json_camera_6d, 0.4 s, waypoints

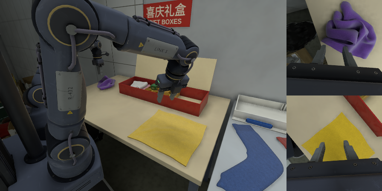R 94 10 598, -12 65 75, 94 -17 30, 48. L -354 -182 1182, 3 90 43, 60 33 -73, 43. Base. Camera 433, -3 -90 -44
{"right": {"position": [0.094, 0.010, 0.598], "rotation": [-0.319, -0.744, 0.587, 0.940, -0.170, 0.295], "gripper": 0.048}, "left": {"position": [-0.354, -0.182, 1.182], "rotation": [0.799, -0.282, 0.532, 0.601, 0.328, -0.729], "gripper": 0.043}, "base": [0.000, 0.000, 0.000]}

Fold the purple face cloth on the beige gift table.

{"right": {"position": [0.094, 0.010, 0.598], "rotation": [-0.319, -0.744, 0.587, 0.940, -0.170, 0.296], "gripper": 0.048}, "left": {"position": [-0.360, -0.178, 1.189], "rotation": [0.798, -0.283, 0.532, 0.602, 0.331, -0.726], "gripper": 0.043}, "base": [0.000, 0.000, 0.000]}
